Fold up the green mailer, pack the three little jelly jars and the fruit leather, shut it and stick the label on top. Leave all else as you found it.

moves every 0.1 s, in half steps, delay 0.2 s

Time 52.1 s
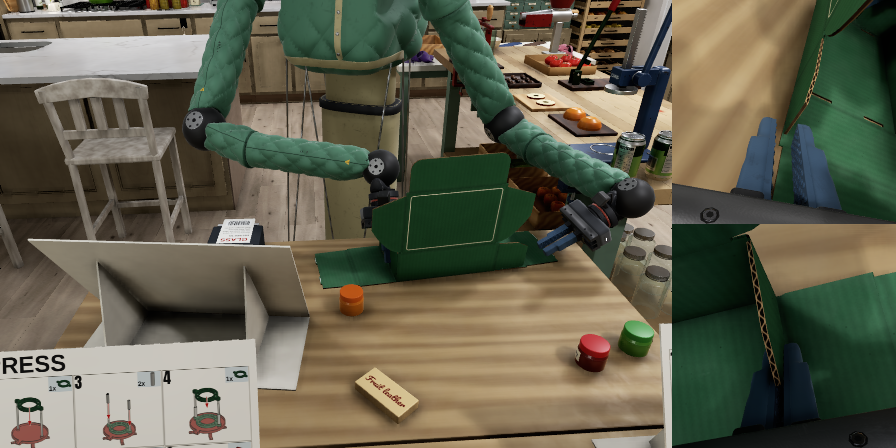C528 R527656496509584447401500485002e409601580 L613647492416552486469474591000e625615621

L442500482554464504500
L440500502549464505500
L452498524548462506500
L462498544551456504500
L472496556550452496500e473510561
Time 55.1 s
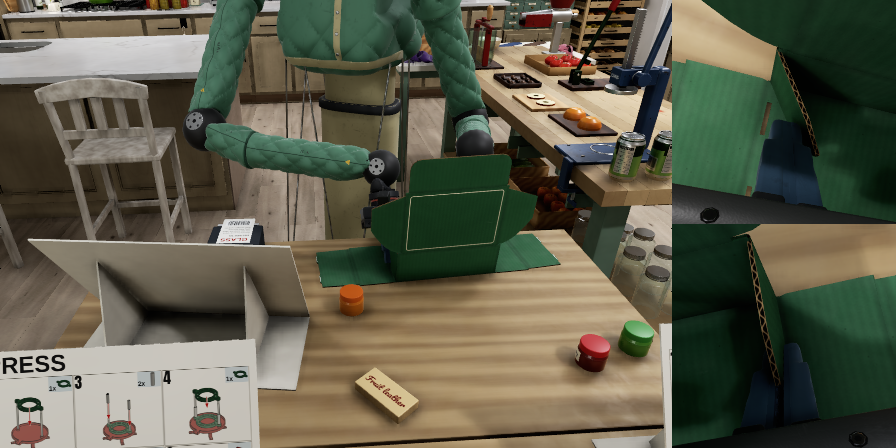C528 R527656496508584447401500485002e409602580 L584648505507589456401500485000e607619651

L588504580536500505500
L579506585536500505500
L560508596527500503500
L532508597514500501500
L505510588
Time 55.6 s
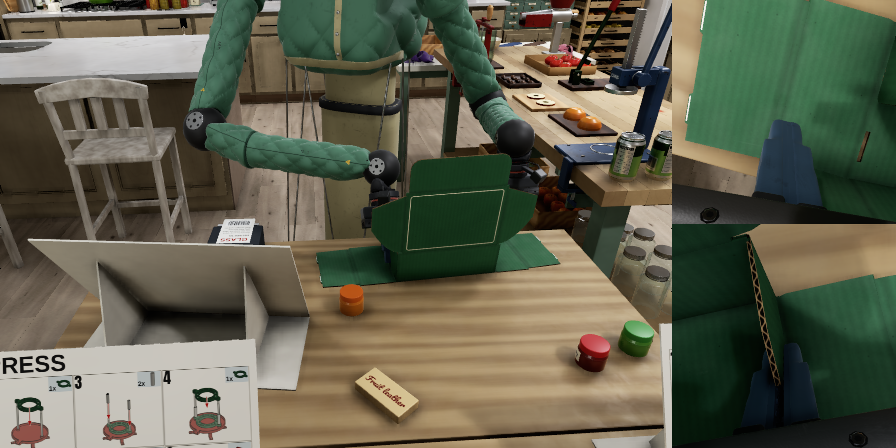C528 R527656496508584447401500485002e409602580 L605650525503598481401500485000e621609661

L485512568
L463512537
L447512509
L444506488
L448502477
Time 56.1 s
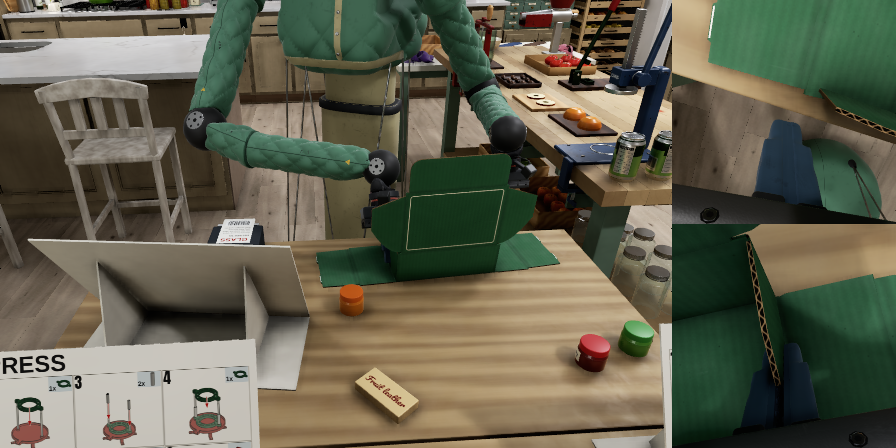C528 R527656496508584447401500485002e409602580 L600653539503599483401501485000e616605673

L467498462504500502500
L484498448507500502500
L489496435510500502500
L481498432513500502500
L466496437514500501500
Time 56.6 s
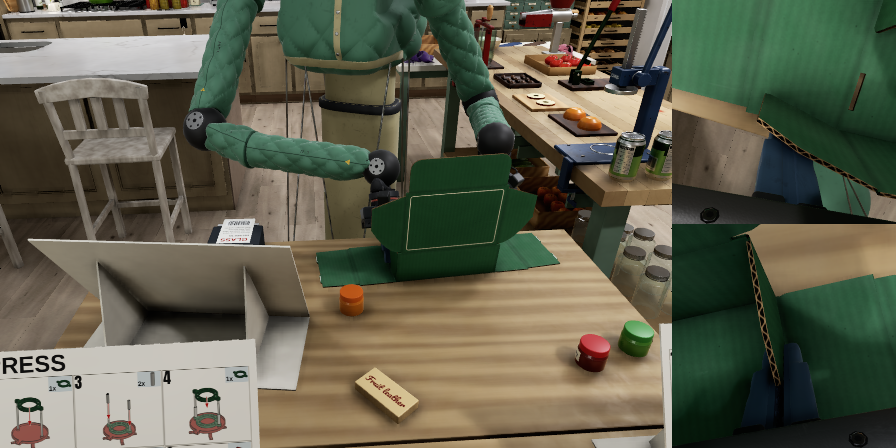C528 R527656496508584447401500486002e410602580 L592654528502599487401500485000e615613658

L453496449514500501500
L439496466513500502500
L430496487510500502500
L431496509
L434496525
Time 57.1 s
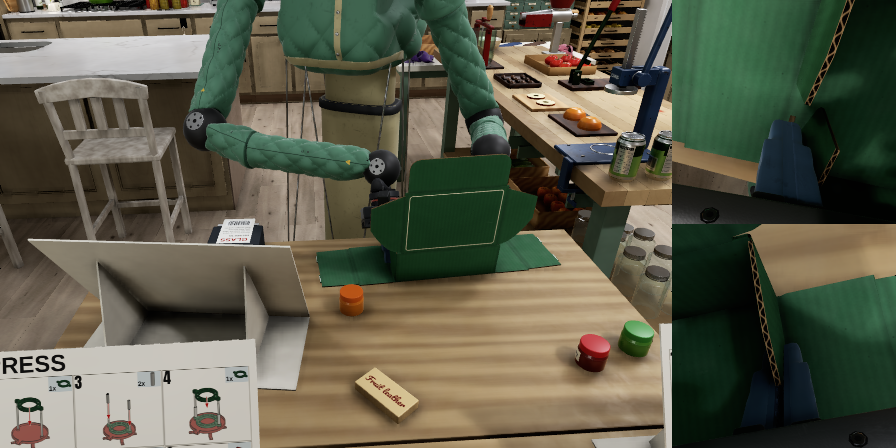C528 R527656496508584447401500486002e409602580 L580654517501600499401501485000e611620637

L449498533
L462498536
L477498525
hold
L504496499
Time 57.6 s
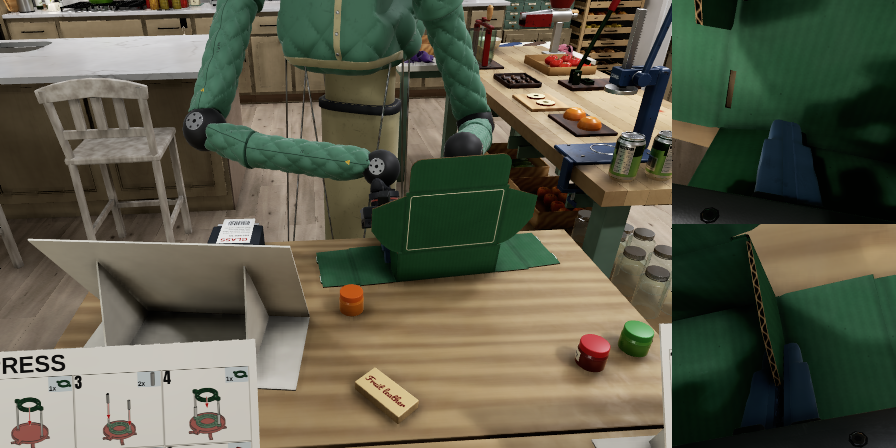C528 R527656496508584447401500485002e409602580 L568654523501600500401501485000e606622641

L515492490501500502500
L534486478501500504500
L554482471499500508500
L576478474497500518500
L588476482495500528500
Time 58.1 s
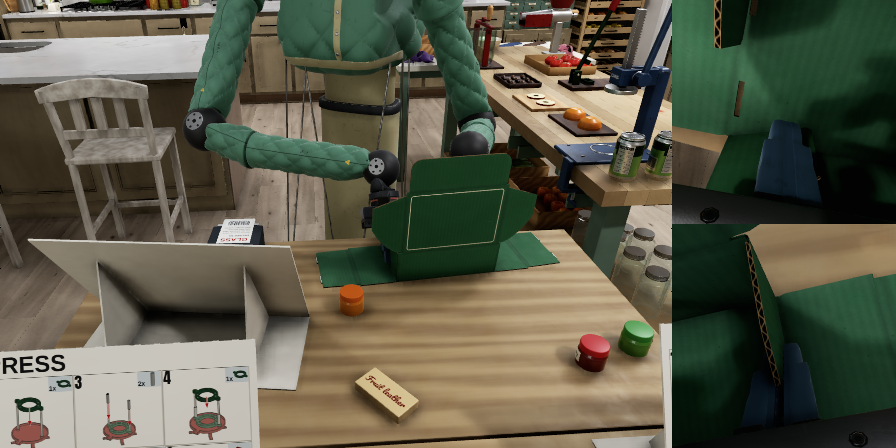C528 R527656496508584447401500485002e409602580 L574652519497600500401497485000e609621638

L600472490492500536500
L606474500491500542500e545472522
R498502501499500498500 L615474504491500545500e564460519
R498502501499500496500 L615478498493500543500
L614488485495498536500
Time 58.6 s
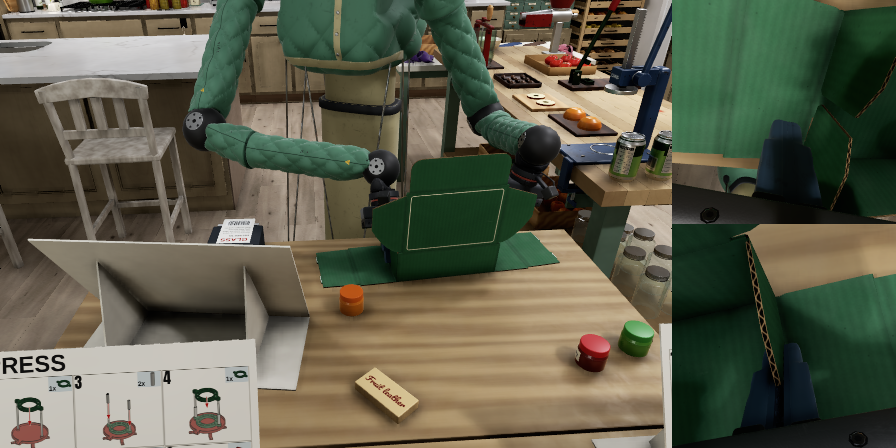C528 R527656496508584447401500485002e409602580 L600647516465594495407465486000e619615644

R496502501499500493500 L612502474497498527500
R496502501499500490500 L600518466497500518500
R496502501501500489500 L586530465498500513500
R496502501499500490500 L553544475
R496502501501500492500 L522548489498500501500
